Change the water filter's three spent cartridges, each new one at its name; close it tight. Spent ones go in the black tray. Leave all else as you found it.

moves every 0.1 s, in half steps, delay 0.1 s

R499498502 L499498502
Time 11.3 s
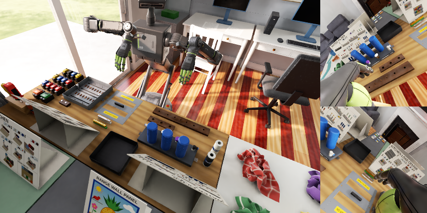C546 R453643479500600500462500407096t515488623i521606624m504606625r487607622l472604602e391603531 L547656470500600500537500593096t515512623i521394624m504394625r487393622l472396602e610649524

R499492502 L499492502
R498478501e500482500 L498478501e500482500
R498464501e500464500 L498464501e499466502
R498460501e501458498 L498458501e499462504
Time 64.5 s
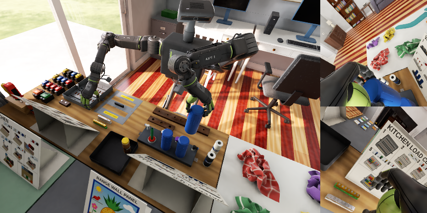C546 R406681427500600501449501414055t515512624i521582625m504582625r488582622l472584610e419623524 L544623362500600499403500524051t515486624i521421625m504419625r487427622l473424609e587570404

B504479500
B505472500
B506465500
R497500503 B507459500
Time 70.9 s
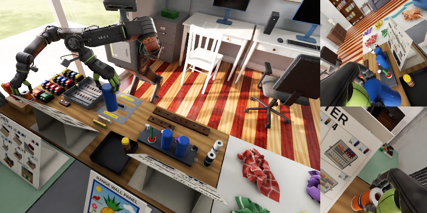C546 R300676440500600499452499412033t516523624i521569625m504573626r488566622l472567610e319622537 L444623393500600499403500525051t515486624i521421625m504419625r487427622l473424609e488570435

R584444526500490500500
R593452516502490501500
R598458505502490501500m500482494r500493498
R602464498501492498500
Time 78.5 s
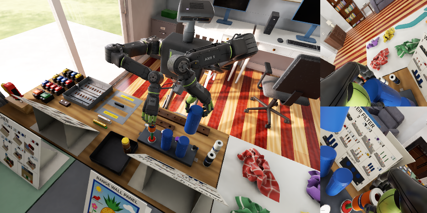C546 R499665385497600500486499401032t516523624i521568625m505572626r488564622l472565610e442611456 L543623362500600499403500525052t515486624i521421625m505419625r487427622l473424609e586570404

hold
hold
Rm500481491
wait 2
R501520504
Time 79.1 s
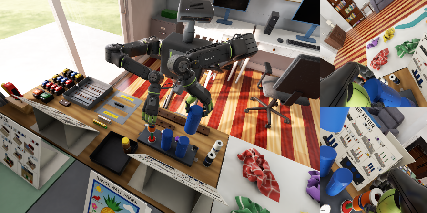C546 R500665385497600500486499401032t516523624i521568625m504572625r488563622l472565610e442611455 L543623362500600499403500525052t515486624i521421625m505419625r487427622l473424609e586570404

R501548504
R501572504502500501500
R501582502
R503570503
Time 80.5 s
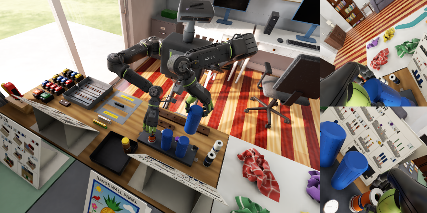C546 R500688385497600500486500401032t516523624i521568625m504571625r488563622l472565610e443623453 L543623362500600499403500525052t515486624i521421625m504419625r487427621l473424609e586570404

hold
R501496502
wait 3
R499502502t500527492i499487497m501486495
R499504504499498502500t500508499i500496500m500496499r500499500
Rt500499500i500501500m500501500r500501500l500501500
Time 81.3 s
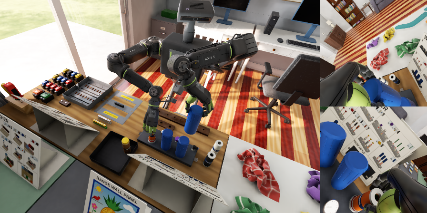C546 R500688385497600500486500401032t516523624i521568625m504571625r488563622l472565610e443624453 L543623362500600499403500525052t515486624i521421625m504419625r487427621l473424609e586570404

R499504504500498500500t500497500i500503500m500503500r500504500l500504500
Rt500495500i500505500m500505500r500505500l500507500
R499502502500498500500t499488499i500513500m500512500r500519499l500513500
R501496502500498500500t499491500m500509500r500515499l501513499
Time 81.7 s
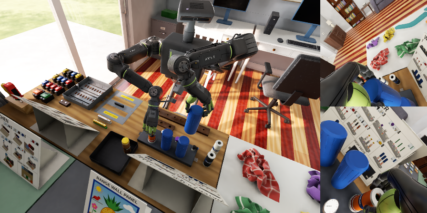C546 R500688386496600500487500401039t516519625i521571625m504575625r488567622l472569610e443624454 L543623362500600499403500525052t515486624i521421625m504419625r487427621l473424609e586570404

R501492502t499496500i500506500m500502500l501510499
R499474502499502496500t500501500r500502500
R496454501500504494500l500502500
R486442496499504496500
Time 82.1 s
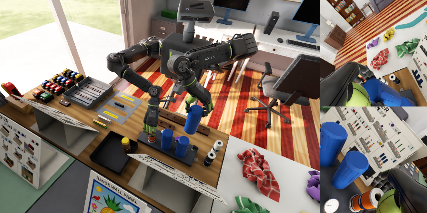C546 R500686386498600500488500401055t515512624i521581626m504581625r488581621l473582609e442623454 L543623362500600499403500525052t515486624i521421625m504419625r487427621l473424609e586570404

R474442489501504498500
R446460477500504500500
R422482467500504500500
R409500461500504500500
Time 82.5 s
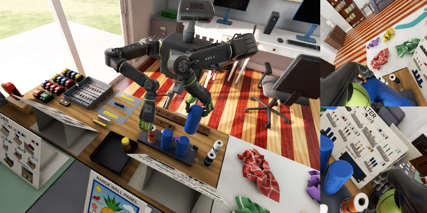C546 R493675383499600500485500401053t515513624i521581626m504580625r488581622l473583609e439617457 L544623362500600499403500525052t515486624i521421625m504419625r487427621l473424609e586570404

R407512461500504500500
R410520464500504500500
R418522466500504500500
R436520475499504502500
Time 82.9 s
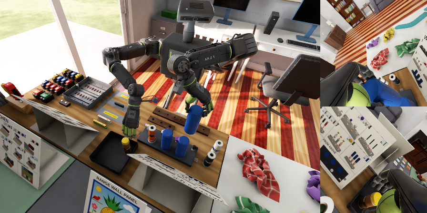C546 R473678373500600501481501402053t515513624i521581626m504580625r488581622l473583609e436619461 L543623362500600499403500525052t515486624i521421625m504419625r487427621l473424609e586570404

R455514482
R477506492
hold
R501498502
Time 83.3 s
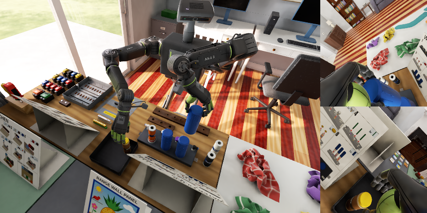C546 R463681369500600501480501402053t515513624i521581626m504580625r488581622l473583609e435622461 L543623362500600499403500525052t515486624i521421625m504419625r487427621l473424609e587570404

hold
R502502501t500499500i500501500m500502500r500501500l500502500
R500518500498500499500
R501536498l500501500
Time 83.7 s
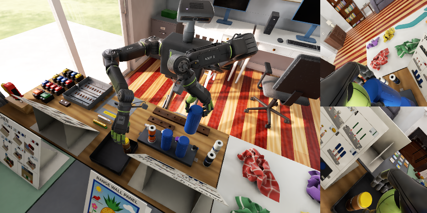C546 R463682368499600500480500402054t515512624i521581626m504581625r488581622l472584609e435622461 L543623362500600499403500525052t515486624i521421625m504419625r487427621l473424609e587570404

R500542500
R502536501
R501520502
R501506502
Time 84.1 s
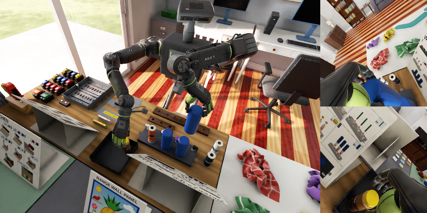C546 R463691368500600500480500402055t515512624i521581626m504582625r488582622l472584609e436627461 L543623362500600499403500525052t515486624i521421625m504419625r487427621l473424609e586570404

hold
hold
Rt500506500i500494500m500494500r500494500l500493500
Rt500502500i500498500m500497500l500494500
Rt500508500i500496500l500494500
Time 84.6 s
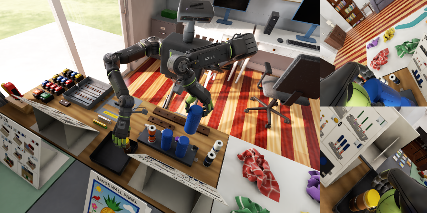C546 R463691368500600500480500402050t515514624i521579626m504579625r488579622l472581609e436627461 L543623362500600499403500525052t515486624i521421625m504419625r487427621l473424609e587570404

Rt500504500i500495500m500496500r500496500l500496500
Rm500495500r500495500l500494500
Rt500503500i500494500m500495500r500495500
Rt500504500i500496500m500495500
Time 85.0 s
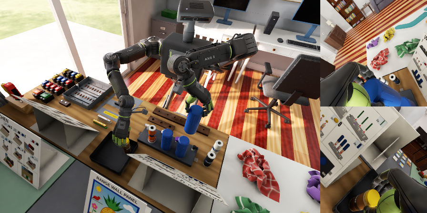C546 R463691368500600500480500402040t515519624i521573626m504575625r488573622l472574609e436627461 L543623362500600499403500525052t515486624i521421625m504419625r487427621l473424609e586570404

Rm500496500
Ri500497500m500499500r500495500l500496500
Rt500509498i500494498m500499499
R499494502t500506499i500496499m500500499
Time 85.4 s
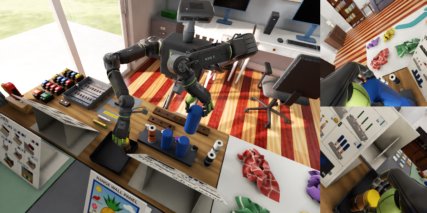C546 R463691368500600500480500402035t515521624i521570626m504572625r488569622l472571609e436627461 L543623362500600499403500525052t515486624i521421625m504419625r487427621l473424609e586570404

R499476502501500498500t500508499i500495499m500497500r500497500l500497500
R503454503m500497500
R520438511t500507499i500494499
R541430519500498500500t501509498i499493499m500496499r500498500l500498500
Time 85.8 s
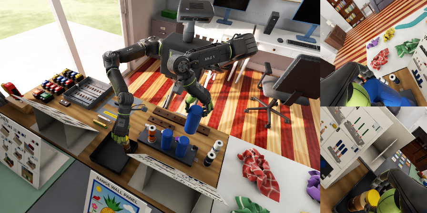C546 R463685368501600500480500402032t515523624i521569625m504571625r488565622l472567609e436625461 L543623362500600499403500525052t515486624i521421625m504419625r487427621l473424609e586570404

R563438529500496500500t501507499i499495499m500497499
R577450537500496500500t500505499
R583460538500496500500t500504499i500496499
R587468539500496500500m501498500
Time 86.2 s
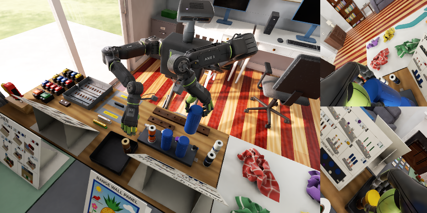C546 R477672375500600499482500402032t515523624i521568625m504570625r488563622l472565609e435618462 L543623362500600499403500525052t515486624i521421625m504419625r487427621l473424609e587570404

R584478541502496501500t500503500i500498500
R579482537502496501500t500503500m500499500
R564486531t500502500
R546492522501498498500
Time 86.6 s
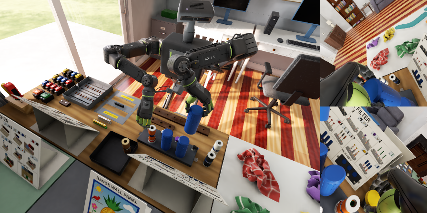C546 R495668383500600500485500401033t515522625i521568626m504570626r488563622l472565609e439614458 L543623362500600499403500525052t515486624i521421625m504419625r487427621l473424609e586570404

R524496512i500499500
hold
Rt500502500
hold
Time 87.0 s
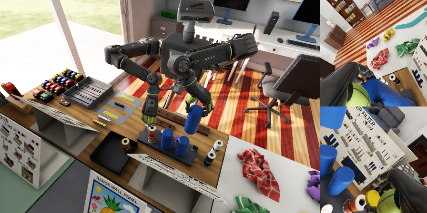C546 R499668385501600500485500401033t515522625i521569626m504570626r488563622l472565609e441613456 L543623362500600499403500525052t515486624i521421625m504419625r487427621l473424609e586570404

R499500502
R501518504
R503538505499498502500
R503546505
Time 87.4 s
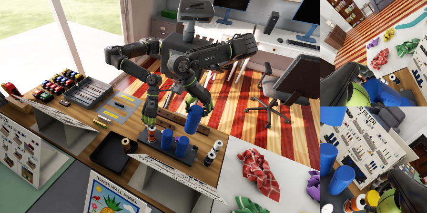C546 R499671386500600500486500401033t515521625i521569626m504570626r488563622l472565609e441614456 L543623362500600499403500525052t515486624i521421625m504419625r487427621l473424609e586570404

R501546504
R501534504
R501522502
R499514502
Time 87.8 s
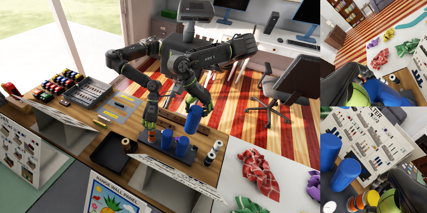C546 R500680386500600500486500401033t515521625i521569626m504570626r488563622l472565609e441619455 L543623362500600499403500525052t515486624i521421625m504419625r487427621l473424609e586570404

R499512502
hold
R499508504
hold
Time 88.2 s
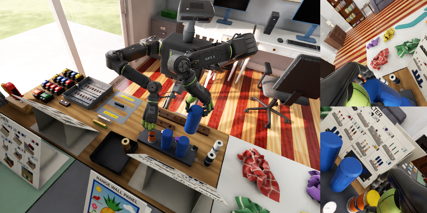C546 R500681386500600499486499401033t515521625i521568626m504569624r488563622l472565609e441620455 L543623362500600499403500525052t515486624i521421625m504419625r487427621l473424609e586570404

hold
R499498502500500500500
hold
hold
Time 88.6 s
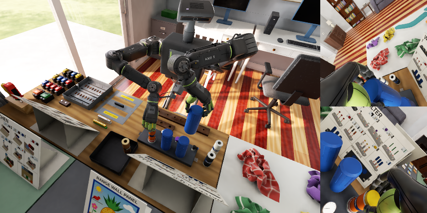C546 R499681386500600499486499401033t515521625i521568626m504570625r488563622l472565609e441620455 L543623362500600499403500525052t515486624i521421625m504419625r487427621l473424609e586570404

hold
R501498502500500500500
hold
R499498502
hold
Lt501461489i500522496m500514497r502504499
R501502502t500501500
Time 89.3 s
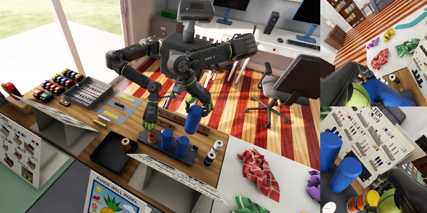C546 R499681386500600499486499401033t515521625i521568626m504570625r488563622l472565609e441620455 L543623362500600499403500525052t515486624i521421625m504419625r487427621l473424609e586570404

R501506504502500501500t500499500i500501500
R500508506502498499500t500497500i500503500m500503500r500503500l500503500
R499506504t500496500i500505500m500505501r500505500l500505500
Rt500491500i500512500m500513501r500517500l500513500
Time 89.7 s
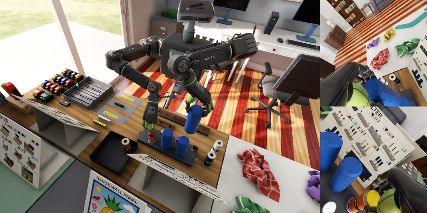C546 R500681386500600499487499401035t515520625i521569626m504569624r488564622l472566609e441621455 L543623362500600499403500525051t514486624i522421625m504419625r488426621l473424609e586570404

R501504504502498501500t500494499m500515501l501512500
R501490504m500515501l501510500 L490502508
R501468502500502500500i500502500m500506501l500506500 L471510517t503461489
R492444508500504500500m500498500 L449520530
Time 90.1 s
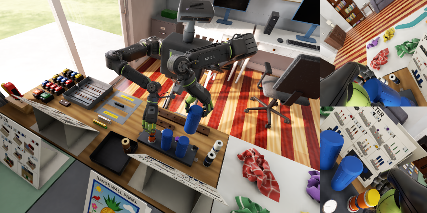C546 R499681386500600500488500401055t515513624i521580626m504584625r488580622l473579609e441620456 L543623362500600499403500525051t514486624i522421625m504419625r488426621l473424609e586570404

R478432519500506500500t500501500m500495500 L430528539
R458432532500506500500 L418534545
R440442546500506500500 L413536547502500501500e421522510
R429452556500506500500m500499500 L413536547e417526515
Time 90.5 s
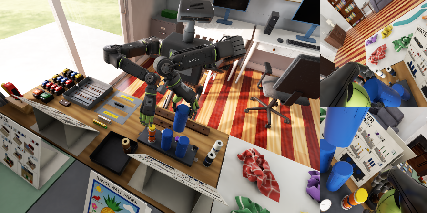C546 R495668390499600500484500401053t515513624i521581626m504582625r488581622l472583609e437613460 L528630369500600499403500525051t515486624i522421625m504419625r488426621l473424609e574573404

R426460559500506500500 L415536546500500500500e419534516
R426466561502506501500 L418536545e424552507
R426470561502508501500 L421534541e427556510
R426476559502508501500 L435530535e435542518
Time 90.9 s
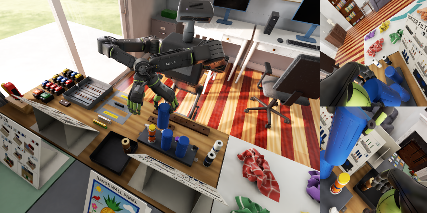C546 R478659402500600499479499402053t515514624i521581626m504581625r488581622l472583609e426609478 L509638379500600500403500525051t515486624i522421625m504419625r488426621l473424609e556581407

R424478561500506500500 L454522527e450526524
R424482561500506500500 L475512516
R426484561502506501500 Lt504461489i498522495r500505499
R426486561502506501500
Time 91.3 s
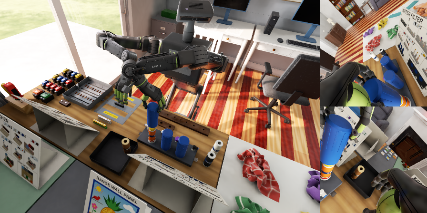C546 R461655415500600499474499403053t515514624i521581626m504581625r488581622l472583609e419611499 L497644385500600500403500525051t515486624i522421625m504419625r488426621l473424609e545587411

R424490561502508501500 L504496499
R424494561502508501500
R427498557500506500500
R440506548499504502500
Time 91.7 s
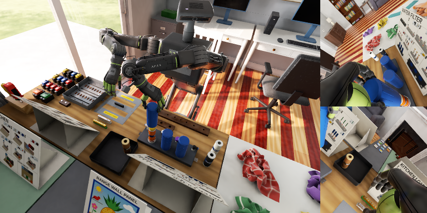C546 R444653428500600500469500405053t515514624i521581626m504581625r488581622l472583609e418615520 L497644385500600500403500525051t516486624i521421625m504419625r488427621l473424609e545587411

R459514537501504502500 L504498501
R478512521
hold
hold
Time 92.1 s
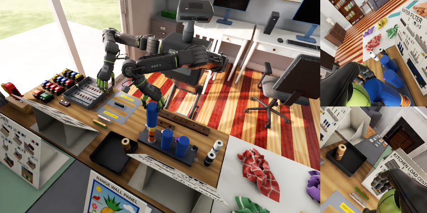C546 R433655436500600500467500406053t515514624i521581626m504581625r488581622l472583609e420619532 L497644385500600500403500525051t516486624i521421625m504419625r488427621l473424609e545587411

hold
hold
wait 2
R506496500 L506496502
Lt501461489i498522495
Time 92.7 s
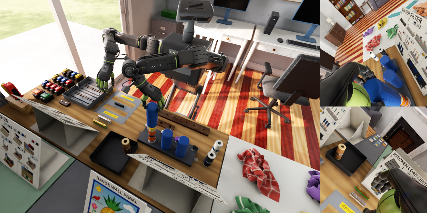C546 R433655436500600500467500406053t515514624i521581626m504581625r488581622l472583609e420619532 L497644385500600500403500525051t516486624i521421625m504419625r488427621l473424609e545587411

hold
hold
R502498501 L503520495
L504546491e500536477
